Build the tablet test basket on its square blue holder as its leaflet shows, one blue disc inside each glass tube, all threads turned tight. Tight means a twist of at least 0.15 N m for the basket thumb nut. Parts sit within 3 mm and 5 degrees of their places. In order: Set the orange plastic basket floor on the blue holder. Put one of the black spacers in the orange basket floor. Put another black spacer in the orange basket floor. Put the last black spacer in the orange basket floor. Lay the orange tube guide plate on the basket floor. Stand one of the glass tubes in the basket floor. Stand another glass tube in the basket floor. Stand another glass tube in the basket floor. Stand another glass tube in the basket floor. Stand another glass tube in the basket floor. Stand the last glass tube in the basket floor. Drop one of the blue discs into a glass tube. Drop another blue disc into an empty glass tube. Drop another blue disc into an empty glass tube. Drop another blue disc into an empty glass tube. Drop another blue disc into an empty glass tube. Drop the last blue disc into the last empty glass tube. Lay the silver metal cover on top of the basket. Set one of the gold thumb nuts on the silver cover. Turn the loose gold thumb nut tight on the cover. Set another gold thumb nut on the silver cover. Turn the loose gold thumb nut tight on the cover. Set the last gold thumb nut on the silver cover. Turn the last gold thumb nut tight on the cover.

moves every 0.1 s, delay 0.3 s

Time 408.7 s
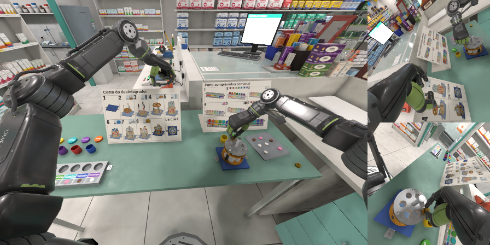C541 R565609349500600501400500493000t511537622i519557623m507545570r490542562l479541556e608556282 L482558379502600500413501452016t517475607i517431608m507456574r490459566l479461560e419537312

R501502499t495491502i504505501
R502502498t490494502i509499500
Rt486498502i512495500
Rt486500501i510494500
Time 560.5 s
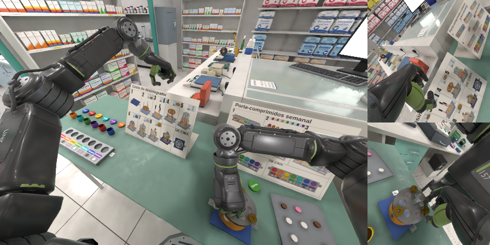C541 R537609279500600501507501400009t502530624i528563625m507545569r490542561l478541556e603561285 L482557378502600500413501452016t517475607i517431608m507456574r490459566l479461560e420537312

hold
Rt509505499i496494498
Rt509505499i495494498
Rt510505498i494495497
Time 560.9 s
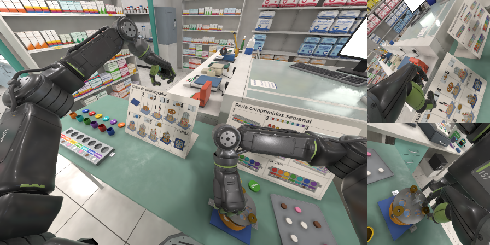C541 R537609279500600501507501400000t502537624i528558625m507545569r490542561l478541556e603561285 L482557378502600500413501452016t517475607i517431608m507456574r490459566l479461560e420537312

R500500499t511506498i494494497
Rt511507498i494493497
Rt511509497i495492497
Ri496491497
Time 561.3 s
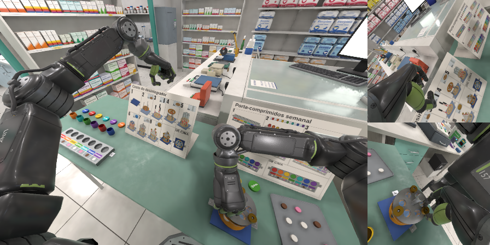C541 R537609279500600501507501400004t505534624i524560626m507545569r490542561l478541556e603561286 L482557378502600500413501452016t517475607i517431608m507456574r490459566l479461560e420537312

Rt505500500i497501500
Rt502498500i498503500
Rt502496500i499505500
Rt499497499i501504499
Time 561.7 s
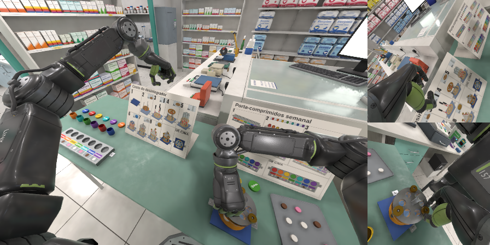C541 R537609279500600501507501400008t514531624i516563625m507545569r490542561l478541556e603561286 L482557378502600500413501452016t517475607i517431608m507456574r490459566l479461560e420537312

Rt493498500i507502500
Rt486503500i512497500
Rt485507500i514493500
Rt491508500i509492500
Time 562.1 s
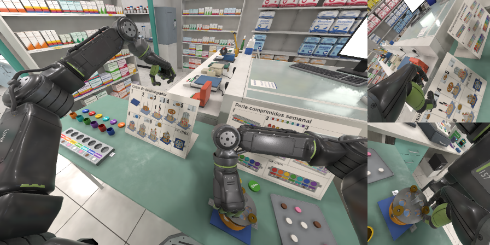C541 R537609279500600501507501400014t516527624i515567625m507545569r490542561l478541556e603561286 L482557378502600500413501452016t517475607i517431608m507456574r490459566l479461560e420537312

Rt499509499i502492499
Rt506510499i496490498
Rt508510499i494490498
Rt508505500i495494498
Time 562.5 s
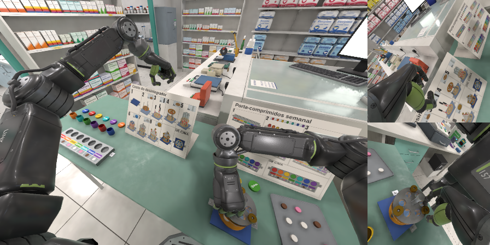C541 R537609279500600501507501400007t500532624i530562625m507545569r490542561l478541556e603561286 L482557378502600500413501452016t517475607i517431608m507456574r490459566l479461560e420537312

Rt508505500i495494498
Rt509505499i495495497
Rt510505498i495494497
Rt511506498i494494497
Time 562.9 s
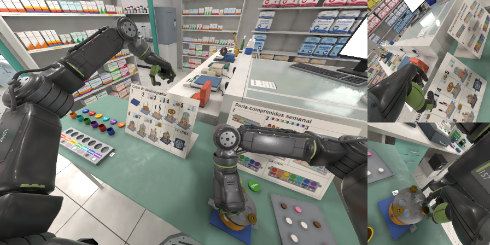C541 R537609279500600501507501400000t503537624i528558625m507545569r490542561l478541556e603561286 L482557378502600500413501452016t517475607i517431608m507456574r490459566l479461560e420537312

Rt511507497i494493497
Rt510508497i494492497
Rt510509497i496491497
hold
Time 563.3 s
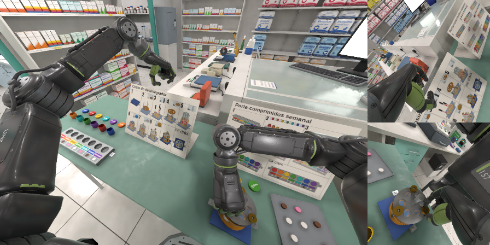C541 R537609279500600501507501400005t507533624i523561625m507545569r490542561l478541556e603561286 L482557378502600500413501452016t517475607i517431608m507456574r490459566l479461560e420537312

Rt503499500i498502500
Rt502496500i499505500
Ri499505500
Rt496497500i504503500
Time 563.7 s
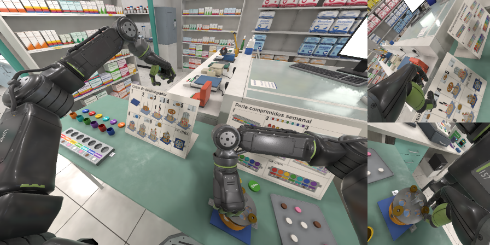C541 R537609279500600501507501400009t515530624i516563625m507545569r490542561l478541556e603561286 L482557378502600500413501452016t517475607i517431608m507456574r490459566l479461560e420537312

Rt489501500i510499500
Rt485505500i514495500
Rt487508500i512493500
Rt495509499i505492499
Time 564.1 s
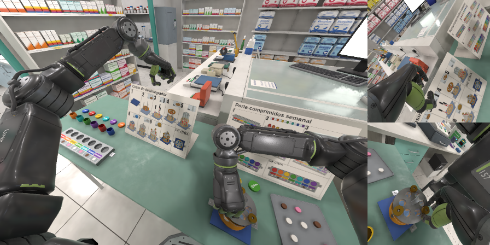C541 R537609279500600501507501400015t516527624i516568625m507545569r490542561l478541556e603561286 L482557378502600500413501452016t517475607i517431608m507456574r490459566l479461560e420537312

Rt503510499i498491498
Rt508510499i494489498
Rt509506500i495493499
hold
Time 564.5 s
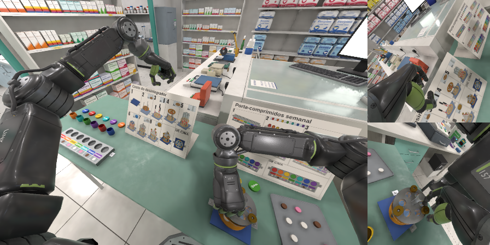C541 R537609279500600501507501400005t500533625i531561625m507545569r490542561l478541556e603561286 L482557378502600500413501452016t517475607i517431608m507456574r490459566l479461560e420537312

Rt509505499i495494497
Rt510505498i495494497
Rt511505498i494494497
Rt511506498i494494497
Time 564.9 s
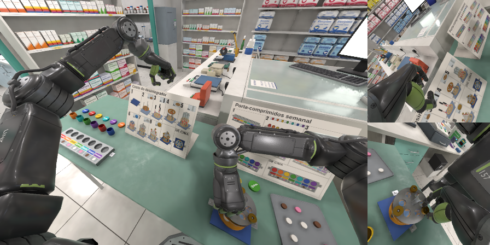C541 R537609279500600501507501400000t503536625i527558626m507545569r490542561l478541556e603561286 L482557378502600500413501452016t517475607i517431608m507456574r490459566l479461560e420537312

Rt511507497i494493497
Rt510509497i495492497
Rt509510497
Rt504500500i497501500
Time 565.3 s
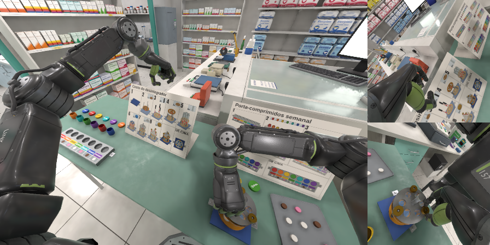C541 R537609279500600501507501400006t508533624i522562626m507545569r490542561l478541556e603561286 L482557378502600500413501452016t517475607i517431608m507456574r490459566l479461560e420537312

Rt503497500i498504500
Rt502496500i499505500
Rt498497500i502503500
Rt491499500i508501500
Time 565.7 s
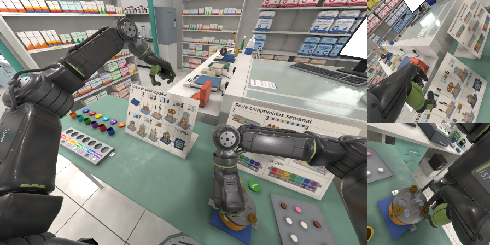C541 R537609279500600501507501400009t515530624i516564625m507545569r490542561l478541556e603561286 L482557378502600500413501452016t517475607i517431608m507456574r490459566l479461560e420537312

Rt486504500i513496500
Rt485507500i513493500
Rt492508499i507492499
Rt500509499i500492499
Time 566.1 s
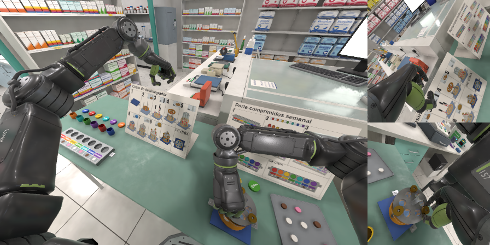C541 R537609279500600501507501400015t513527624i518568626m507545569r490542561l478541556e603561286 L482557378502600500413501452016t517475607i517431608m507456574r490459566l479461560e420537312

Rt507510499i495490498
Rt508510499i494490498
Rt509505500i496494498
Ri496494497
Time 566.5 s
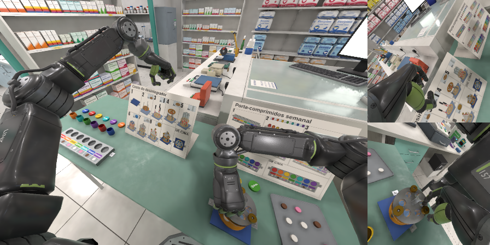C541 R537609279500600501507501400002t500535624i530559625m507545569r490542561l478541556e603561286 L482557378502600500413501452016t517475607i517431608m507456574r490459566l479461560e420537312

Rt510504499i496494497
Rt510505498i494494497
R501500499t511505497i494494497
Rt511506497i493493497
